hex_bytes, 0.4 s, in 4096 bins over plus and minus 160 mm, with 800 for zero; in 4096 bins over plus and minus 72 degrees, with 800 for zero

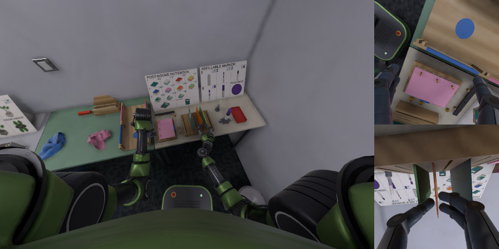R 113 779 468, -23 17 96, -97 0 -23, 7, tips 0 -12 146, 12 12 146, -12 11 146. L -265 747 438, 0 100 0, -55 0 83, 126, tips 0 75 145, 12 -74 147, -12 -74 147. Base. Head 2 58. Camera 1648, 0 85 52, 100 0 0

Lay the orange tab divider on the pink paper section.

800800800800800800FFF8008787F18007AC8018007B17F5800800800800800800000800800800800800800800800800800800800800800
